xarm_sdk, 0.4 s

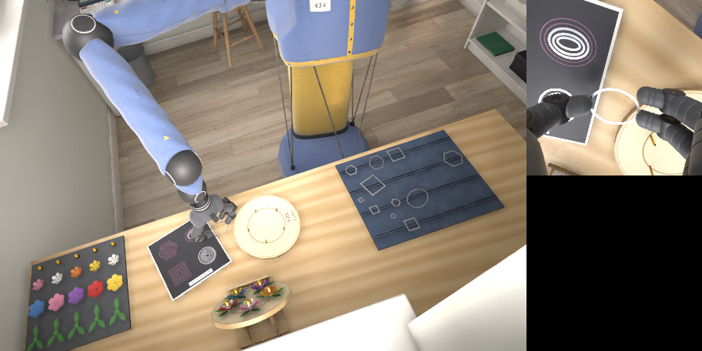R 729 -482 830, -1 1 -100, -67 75 1, 49, tips 0 -36 162, 15 34 163, -15 37 163. Base. Camera 1193 -225 1848, -53 -7 -84, 7 99 -13
arm.set_servo_cartesian([728.9, -481.5, 830.1, 179.2, -0.1, -138.3])
arm.set_gripper_position(276)
arm.move_thumb(0.0, -36.4, 161.7)
arm.move_index(15.2, 34.1, 163.3)
arm.move_middle(-15.2, 36.9, 163.2)
base.move(0.0, 0.0, 0.0)

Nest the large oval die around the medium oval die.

arm.set_servo_cartesian([720.2, -564.2, 812.5, 179.7, -0.4, -135.9])
arm.set_gripper_position(257)
arm.move_thumb(0.0, -34.5, 161.0)
arm.move_index(15.2, 34.5, 164.0)
arm.move_middle(-15.2, 33.8, 162.5)
